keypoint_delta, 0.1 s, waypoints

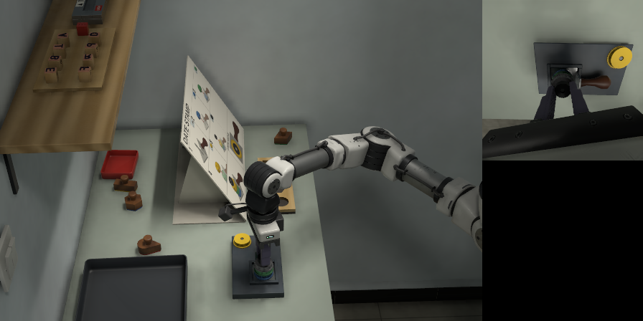R 16 1270 1317, -1 100 -1, -26 1 97, 26. Base. Camera 1351, -2 60 80, 100 3 0

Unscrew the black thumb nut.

R500500501504500489494500509
